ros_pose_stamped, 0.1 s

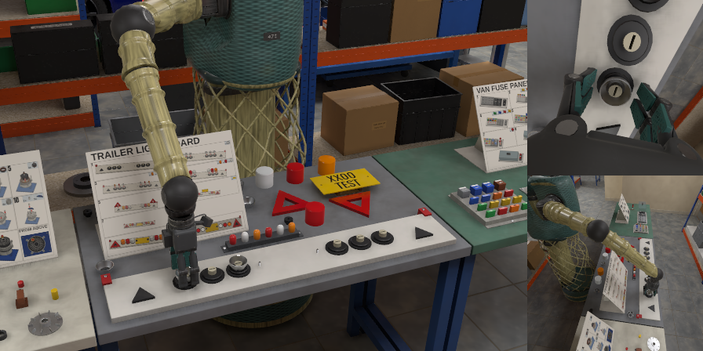R 874 -506 52, 1 0 -100, 100 -1 1, 68. Base. Camera 2150 -792 1058, -81 32 -49, 36 93 1
pose: {position: {x: 0.8736, y: -0.5061, z: 0.0518}, orientation: {x: 0.712, y: 0.702, z: 0.001, w: 0.004}}
gripper: {position: 0.0684}
base: {forward: 0.0000, left: 0.0000, turn_left: 0.000}

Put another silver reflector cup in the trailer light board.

pose: {position: {x: 0.8698, y: -0.5120, z: 0.0705}, orientation: {x: 0.693, y: 0.721, z: 0.002, w: 0.003}}
